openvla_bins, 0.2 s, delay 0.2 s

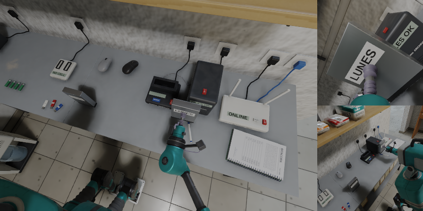R 96 32 561, 28 -90 33, 72 43 54, 0. Camera 725, -7 -37 -93

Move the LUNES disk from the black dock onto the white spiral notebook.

164 143 123 128 128 128 0
